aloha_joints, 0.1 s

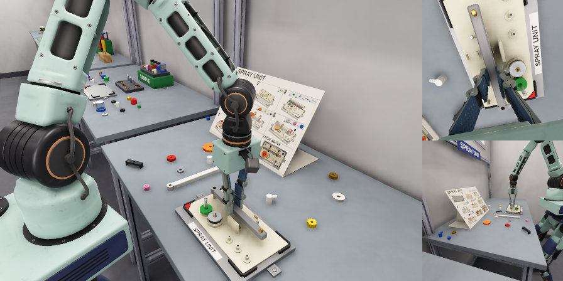R joints -17 29 -52 129 38 39 42, 352 -167 62, 0 1 -100, -97 26 0, 17. Torso joints 380. Base. Camera -78 -480 525, 66 59 -47, 66 -75 -1
[-0.297, 0.503, -0.902, 2.253, 0.664, 0.678, 0.739, 0.12, 0.380, 0.000, 0.000, 0.000]

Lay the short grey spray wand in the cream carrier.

[-0.276, 0.517, -0.878, 2.258, 0.688, 0.659, 0.719, 0.00, 0.380, 0.000, 0.000, 0.000]
